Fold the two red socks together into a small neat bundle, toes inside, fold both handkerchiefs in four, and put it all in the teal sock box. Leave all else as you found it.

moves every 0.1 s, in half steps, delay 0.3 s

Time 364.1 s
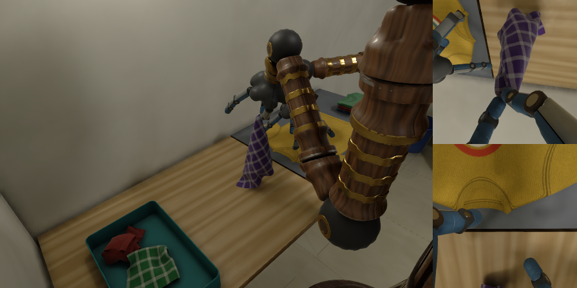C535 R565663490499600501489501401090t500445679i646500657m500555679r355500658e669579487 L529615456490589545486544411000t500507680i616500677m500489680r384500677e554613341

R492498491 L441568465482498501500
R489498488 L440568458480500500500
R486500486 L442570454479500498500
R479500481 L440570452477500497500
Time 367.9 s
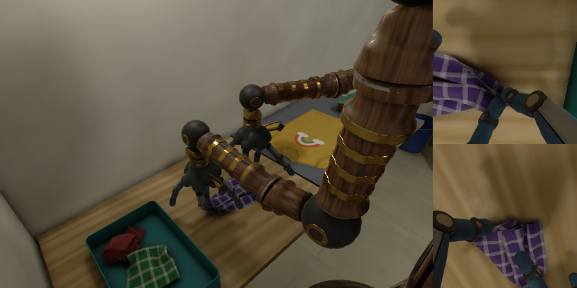C535 R519669455500600500449500414052t500463678i646500658m500535678r358500661e622591471 L476677419500600500488500401000t500507680i616500677m501489680r384500677e547612342

R471508481500534503500t500495503i503500497m500508504r495500496
R479504487500526503500i503500497
R489502491500516500500i503500497r497500497
R496500496i503500497
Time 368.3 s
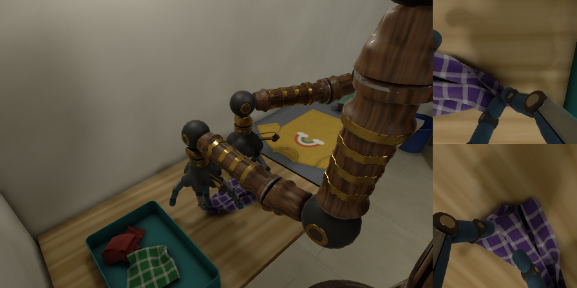C535 R511672451501600500426501432042t500468677i641500662m500529676r358500661e615593465 L476677419500600500488500401000t500507680i616500677m501489680r384500677e547612342

Ri503500497m500501500
R501498499500500503500i503500497
hold
Rt500503500i506500494m500497500
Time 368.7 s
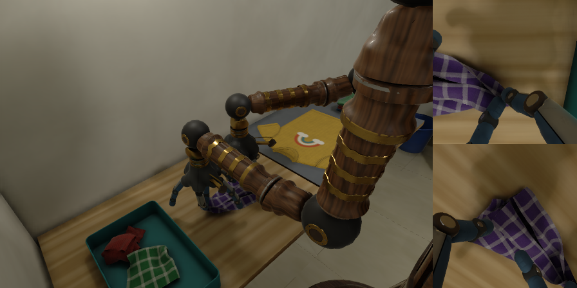C535 R508673449501600500420501441049t500465679i640500662m500534679r354500658e611593462 L476677419500600500488500401000t500507680i616500677m501489680r384500677e547612342

R507504493500502500500t500506500m500495500
R512510483500504500500m500495500
R521522466500506500500t500506500m500495500
R528532454500508500500t500505500m500495500
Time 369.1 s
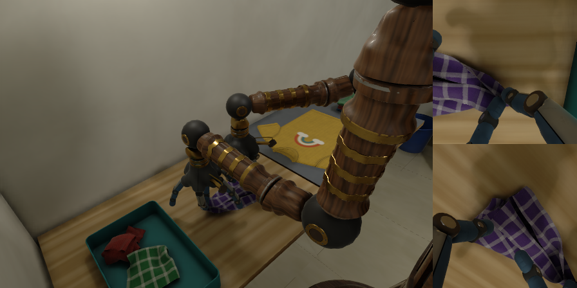C535 R508673449500600500419500441047t500467679i639500663m500533679r354500658e612593462 L476677419500600500488500401000t500507680i616500677m501489680r384500677e547612342

R529538450500510500500t500508496i505500496m500489495r502500502e519520471
R526540452501508501500t500502500i506500495m500498500r499500500e516518473
R521540466501506501500i504500497m500500501
R512538483i503500497
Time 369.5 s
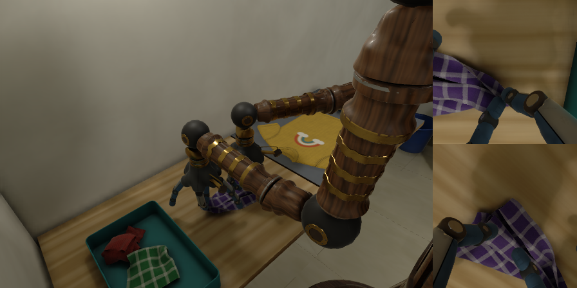C535 R513678441500600500416500445033t500474679i640500663m500527679r354500658e615597457 L476677419500600500488500401000t500507680i616500677m501489680r384500677e547612342

R506530494
R503522497
R501512499
R501506499
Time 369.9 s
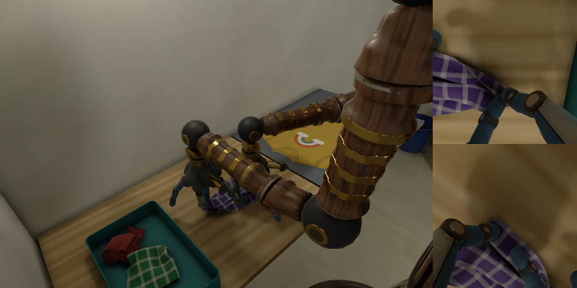C535 R516687435500600500414500449030t500475679i644500659m500525679r354500658e618600452 L476677419500600500488500401000t500507680i616500677m501489680r384500677e547612342

hold
Rt500499500
hold
hold
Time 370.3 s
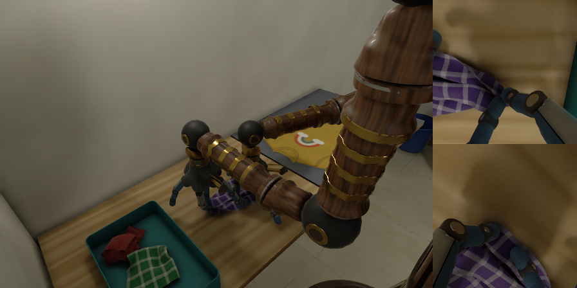C535 R516689435500600500414500449029t500476679i646500658m500525679r355500658e617600452 L476677419500600500488500401000t500507680i616500677m501489680r384500677e547612342

R504502499t500504501m500495500
hold
Rt500504500m500495500
R501502499t500505500m500494500
Rt500505500m500494500
Rm500494500
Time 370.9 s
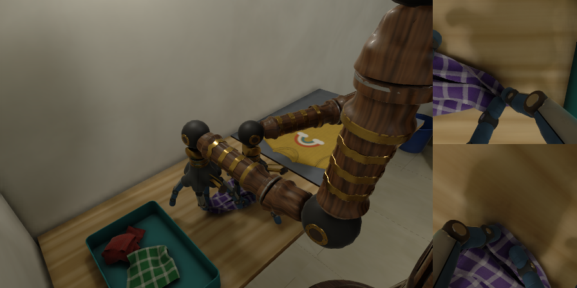C535 R516689435500600500414500449023t500480679i646500658m500522679r355500658e618600451 L476677419500600500488500401000t500507680i616500677m501489680r384500677e547612342

Rt500505500m500494499
Rt500505500m500494500
R501500499t500504500m500495500
Rt500504500m500495500
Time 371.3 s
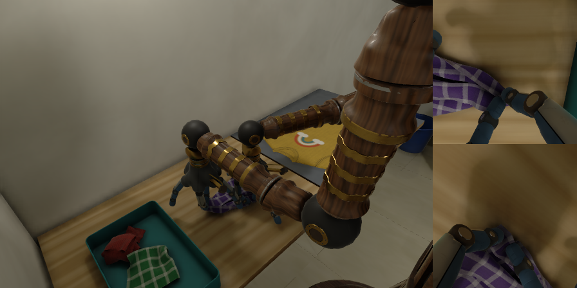C535 R516689435500600500414500448011t500484679i646500658m500515679r355500658e618600451 L476677419500600500488500401000t500507680i616500677m501489680r384500677e547612342

Rt500505500m500493501
Rt500501500m500492501
Rt500509495i499500501m500487493r501500500
Rt500522486i494500505m500470479r503500503
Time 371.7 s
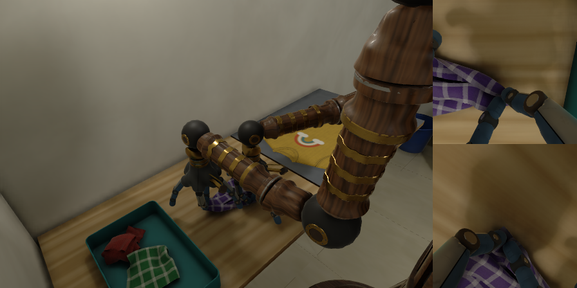C535 R516689435500600500414500448001t500489679i646500658m500510680r355500658e618600451 L476677419500600500488500401000t500507680i616500677m501489680r384500677e547612342

Rt500533477i492500506m500457463r506500505
Rt500535474i492500506m500454459r507500506
Rt500531476i492500506m500457461r508500506
R503500500i492500505r508500506
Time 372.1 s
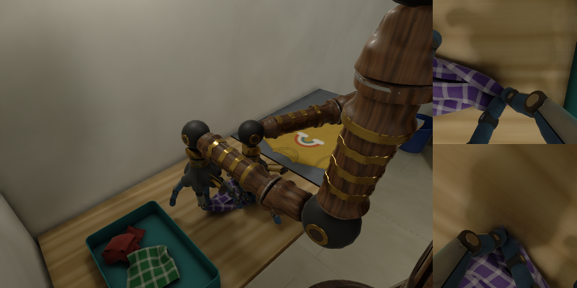C535 R516689435499600500414499448000t500490680i644500659m500506681r358500661e618600451 L476677419500600500488500401000t500507680i616500677m501489680r384500677e547612342

R503498500i492500505r507500505
R504494502i492500505r506500504
R504488502i492500505
R504476502i492500504r503500502
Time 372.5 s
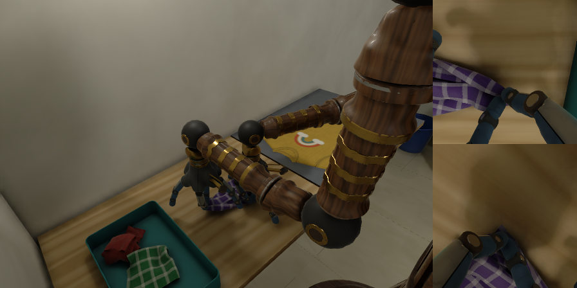C535 R516689435499600500414500448000t500493679i634500667m500504680r366500668e618600451 L476677419500600500488500401000t500507680i616500677m501489680r384500677e547612342

R507462504i492500504r503500502
R511452509i493500504
R513448510i495500503r501500500
R511456509i496500502
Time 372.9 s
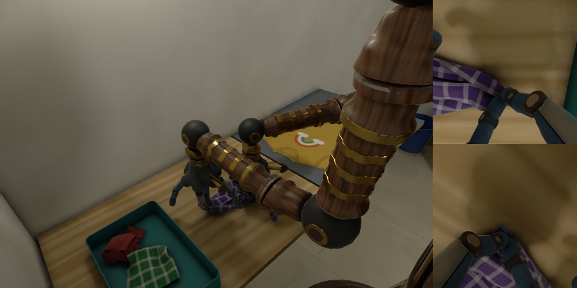C535 R516687435499600500414500448000t500493679i624500673m500505680r372500672e619600452 L476677419500600500488500401000t500507680i616500677m501489680r384500677e547612342

R507470507r501500500e498494516
R506484506t500530478m500459462r504500502
Rt500527480i495500502m500463466r508500504
Rt500521485i491500504m500470474r509500504
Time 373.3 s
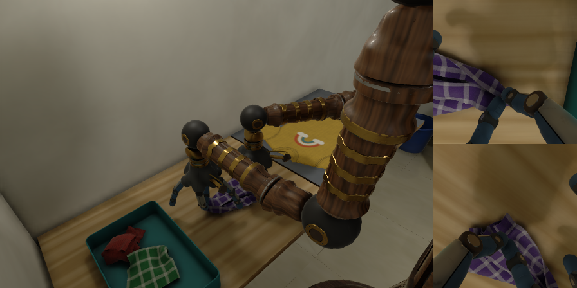C535 R518676437499600500414499449000t500493679i617500676m500505680r375500673e622601453 L476677419500600500488500401000t500507680i616500677m501489680r384500677e547612342

R501498499t500516489i491500503m500477482r509500504
Rt500509493i491500503m500485488r509500504
R500500497t500504495i501500500m500489491r501500501
R499506496500502500500t500492499i517500493m500504497r485500492
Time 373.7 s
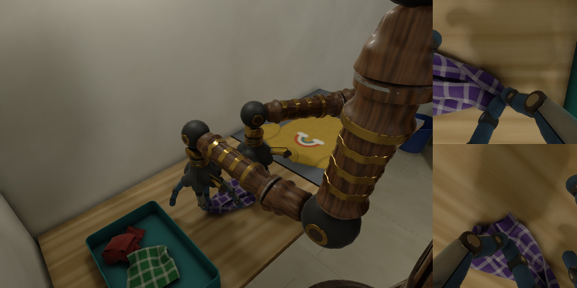C535 R519675438499600500414500448000t500493678i612500679m500506679r382500676e622600455 L476677419500600500488500401000t500507680i616500677m501489680r384500677e547612342

R496514490t500479502i529500486m500520501r477500487
R490522484500504500500t500477502i525500486m500525502r471500480
R486528483500504500500i516500490m500520503
R488532481500504500500t500495500i515500489m500509501r488500491
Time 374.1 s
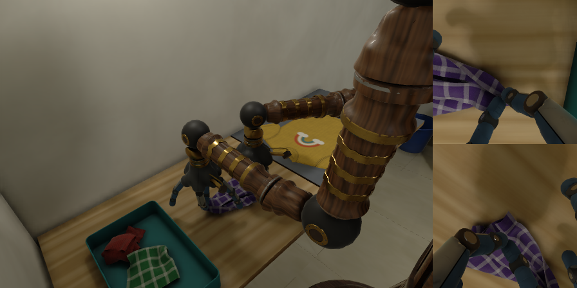C535 R518675438500600500414500449000t500491676i611500679m500507677r383500677e621600454 L476677419500600500488500401000t500507680i616500677m501489680r384500677e547612342

R490534484500504500500
R495536491t500501500i508500494m500499500
R499532496t500502500
R501526499
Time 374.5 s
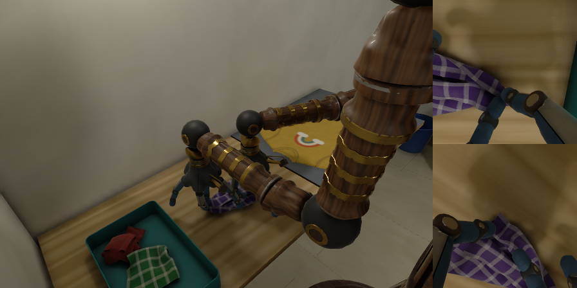C535 R515681434500600500413500451042t500469678i638500664m500530679r355500658e617600453 L476677419500600500488500401000t500507680i616500677m501489680r384500677e547612342

R503518500
R503508500
R501502499t500504498i500500499m500492496r501500501
Rt500511495i497500503m500483492r505500504
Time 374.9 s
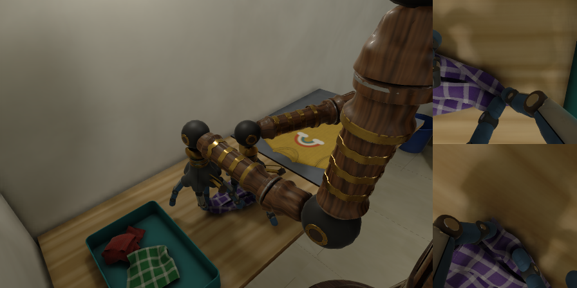C535 R514689433501600500412501452039t500471678i645500659m500529679r354500657e615600451 L476677419500600500488500401000t500507680i616500677m501489680r384500677e547612342

Rt500515493i493500506m500477488r509500507
R503500500i492500506r508500506
Rt500491505i505500495m500514507r495500495
Ri507500494
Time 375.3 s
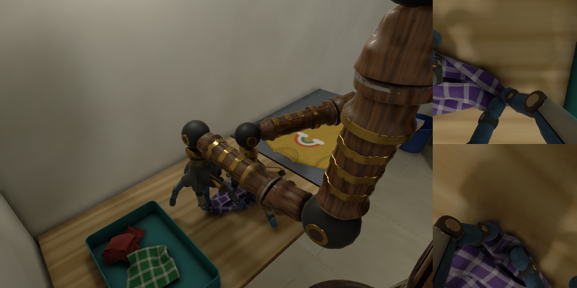C535 R514690433501600500412500452026t500476676i642500661m500522675r356500659e615600451 L476677419500600500488500401000t500507680i616500677m501489680r384500677e547612342

Ri509500492r493500494
R503498500t500494503
Rt500496501
hold
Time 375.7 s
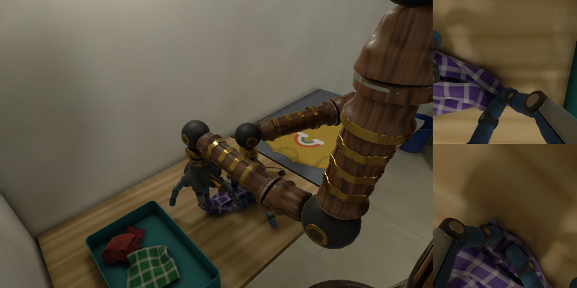C535 R514690433500600500412500452023t500478676i642500661m500521676r357500660e615600450 L476677419500600500488500401000t500507680i616500677m501489680r384500677e547612342

Rt500496501
Rt500496501
Rm500501501
hold
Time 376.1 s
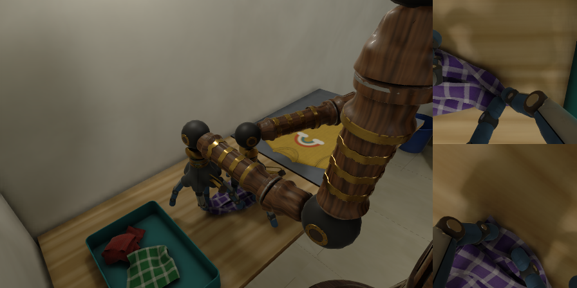C535 R514690433500600500412500452034t500474677i646500657m500527678r354500657e615600451 L476677419500600500488500401000t500507680i616500677m501489680r384500677e547612342

Rm501501501
R504500499t500498501
hold
Rm500502501
Rt500499501
Rt500500502
hold
R503502500
hold
R501502499
hold
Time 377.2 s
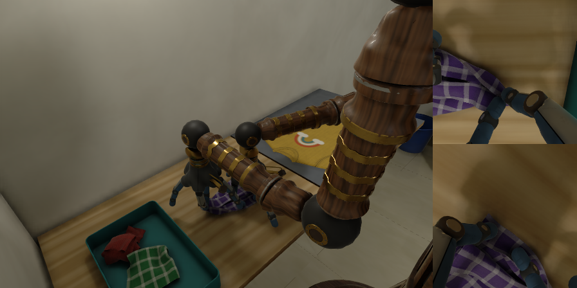C535 R514689433501600500412501452036t500473679i646500657m500528679r354500657e615600450 L476677419500600500488500401000t500507680i616500677m501489680r384500677e547612342

hold
R503502500m500499500
Rt500498500
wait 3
R503500500
hold
hold
R501498499
hold
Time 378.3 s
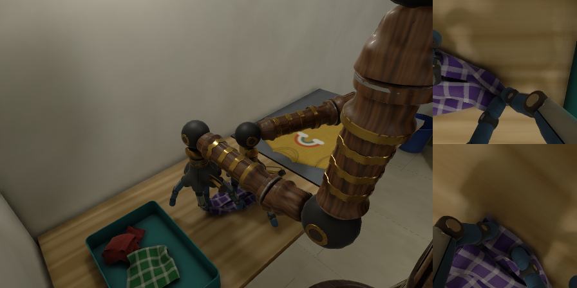C535 R514689433501600500412500452036t500472679i646500657m500528679r354500657e615600451 L476677419500600500488500401000t500507680i616500677m501489680r384500677e547612342

Rt500499501
hold
hold
hold
hold
R503498500
hold
hold
hold
Rt500501500
hold
hold
hold
hold
R503498500
Rt500499500
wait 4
R501496499
R503492500
R503488500t500501500
R504484502
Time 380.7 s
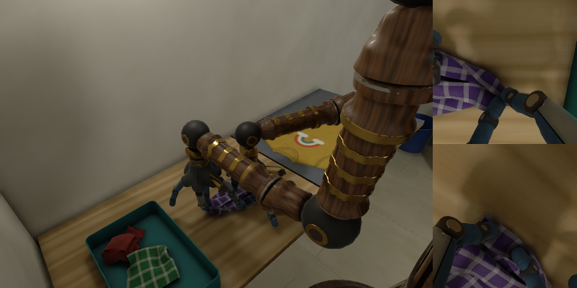C535 R514689433500600500412500452036t500472679i646500657m500528679r354500657e615600451 L476677419500600500488500401000t500507680i616500677m501489680r384500677e547612342

R506474503
R507466504
R508468503e505496511
R507478502e503496511
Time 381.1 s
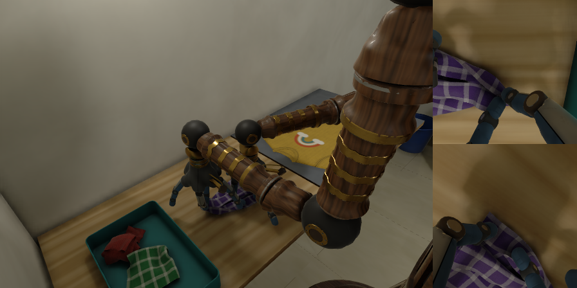C535 R514687433500600500412500452036t500472679i646500657m500528679r354500657e616600451 L476677419500600500488500401000t500507680i616500677m501489680r384500677e547612342

R504488502e498496507
hold
hold
hold
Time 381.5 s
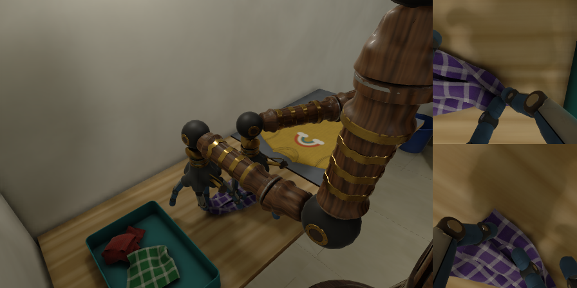C535 R515681434500600500412500452035t500473679i646500657m500528679r354500657e618600452 L476677419500600500488500401000t500507680i616500677m501489680r384500677e547612342

hold
R503498500
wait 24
R503504497t500499500m500501500 L501500499500506500500
R503510497500498500500 L501500499500516500500
R504520496500496500500 L503498500500528500500
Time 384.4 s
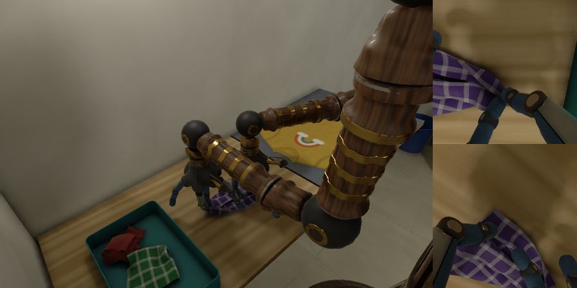C535 R515680434500600500412500452035t500473679i646500657m500528679r354500657e617600453 L476677419500600500488500401000t500507680i616500677m501489680r384500677e547612342

R506526494500494500500 L503498500500536500500
R506528494 L503498500500534500500
R506524497501498501500 L501498499500526500500
R504520499 L501498499500516500500m499546461
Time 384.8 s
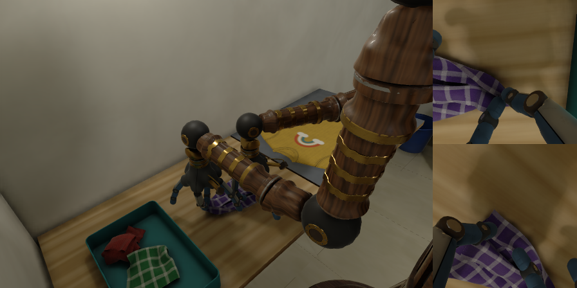C535 R516683434501600500413500451037t500472679i646500657m500528679r354500657e617600452 L476677419500600500477500403000t500507680i616500677m501489680r384500677e547612342

R501512499 L503498500500510500500
R501506499
R503504500 L503498500501502501500
Rt500499500
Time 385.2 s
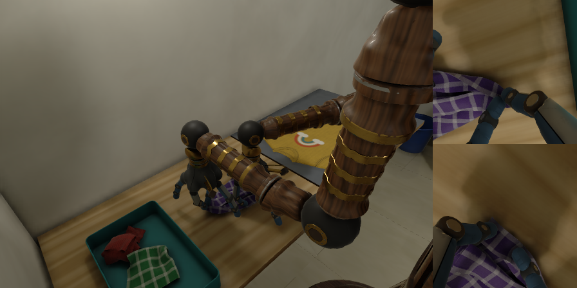C535 R516689433500600501414501449037t500472679i646500657m500528679r354500657e617601451 L476677419500600500458500409000t500507680i616500677m501489680r384500677e546612342

Rm500501500
hold
hold
hold
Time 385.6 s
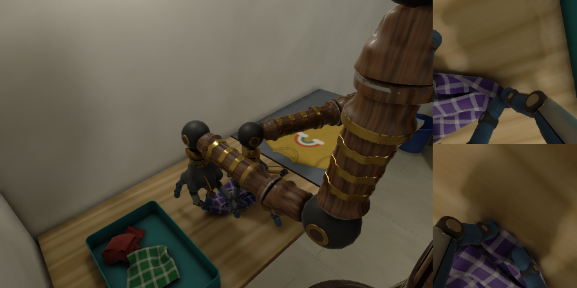C535 R516689433500600501414501449036t500472679i646500657m500528679r354500657e617601451 L476677419500600501455501411000t500507680i616500677m501489680r384500677e547612342

Rt500498500
Rt500499500
Rt500504500m500496500
Rt500503501
Rt500504500m500496500
Rt500504500m500496500
Rt500504500m500496500
Rt500503501m500496501
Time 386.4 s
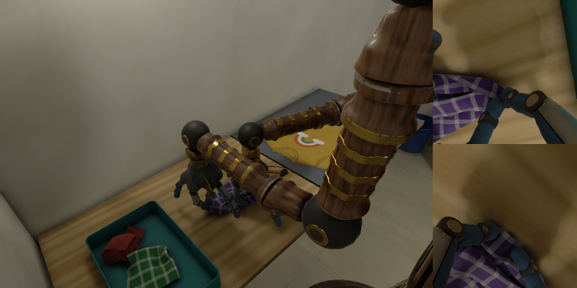C535 R516690433500600501414500449031t500475678i646500657m500526679r354500657e617601451 L476677419500600501455501410000t500507680i616500677m501488680r384500677e547612342

Rt500503501m500496501
Rt500504500m500495500
Rt500505500m500495500
Rt500505500m500495500
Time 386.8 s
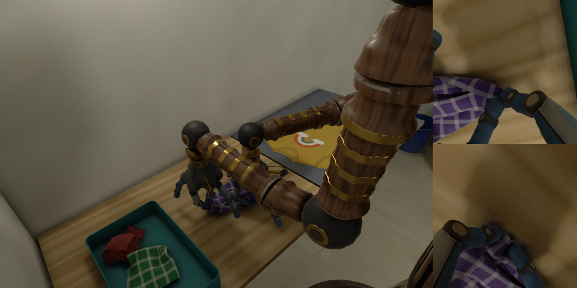C535 R516690433500600501414501449022t500480678i646500657m500521679r354500657e617601451 L476677419500600501455501410000t500507680i616500677m501488680r384500677e547612342

Rt500504500m500495500
Rt500504500m500495500
Rt500504500m500495500
R503500500t500504500m500495500
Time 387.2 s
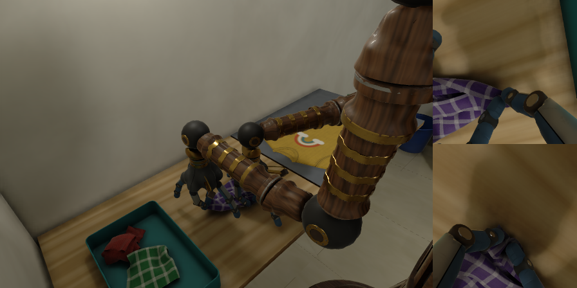C535 R516690433500600501414500449010t500486678i646500657m500515679r354500657e617601451 L476677419500600501455501410000t500507680i616500677m501488680r384500677e547612342

Rt500504500m500495500
Rt500505500m500493501
Rt500502499m500496499
Rt500517490i497500503m500478485r503500503
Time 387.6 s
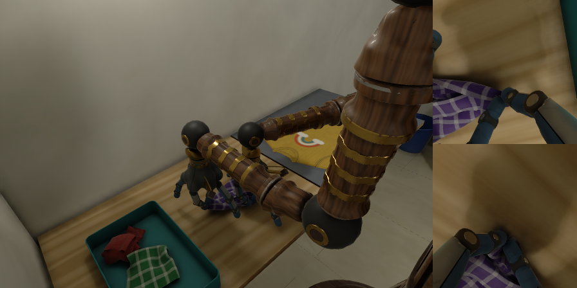C535 R516689433500600501414500449000t500490679i646500657m500510679r354500657e617601451 L476677419500600501455501410000t500507680i616500677m501489680r384500677e547612342

Rt500529480i494500505m500460471r505500505
Rt500535474i492500506m500451460r508500506
Ri492500506r508500506
Ri492500506m500452459r508500506
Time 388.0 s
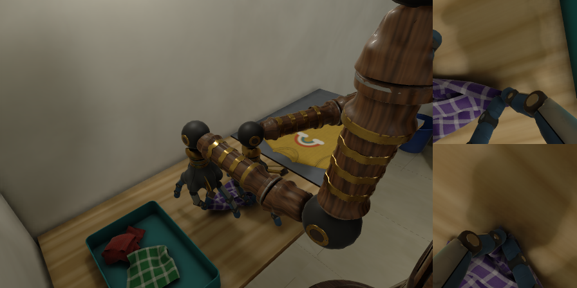C535 R516689433500600500414500449000t500489680i645500658m500508681r355500658e617601451 L476677419500600501455501410000t500507680i616500677m501489680r384500677e547612342

Ri492500505r508500505
R504502499i492500505r508500505
R504496499i492500505r508500505
R506488500i493500504r508500505
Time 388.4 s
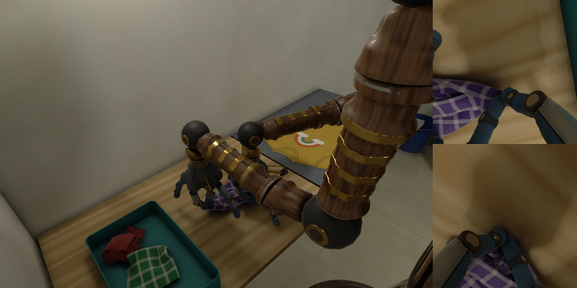C535 R516689433500600500414500449000t500489681i636500665m500507681r364500665e617601451 L476677419500600501455501410000t500507680i616500677m501489680r384500677e547612342

R504476502i493500504r508500505
R501462501i493500504r509500504
R500456503i494500503r508500504
R501454504i494500503
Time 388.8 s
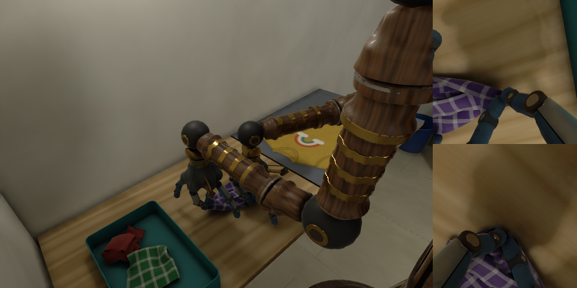C535 R516688433500600500414500449000t500489681i626500671m500507681r374500671e617601451 L476677419500600501455501410000t500507680i616500677m501489680r384500677e547612342

R501460504i495500503e497490517
R500472503i497500502
R501484501
R503494500
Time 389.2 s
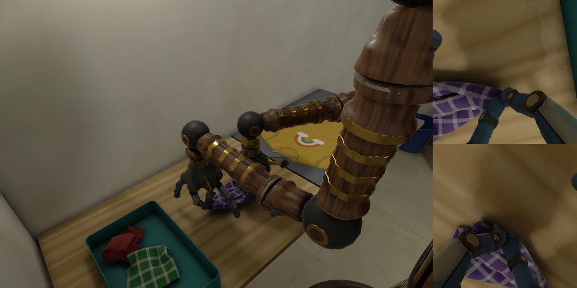C535 R516679434500600501414500449000t500489681i619500675m500507681r383500676e618600452 L476677419500600501455501410000t500507680i616500677m501489680r384500677e547612342

hold
hold
hold
hold
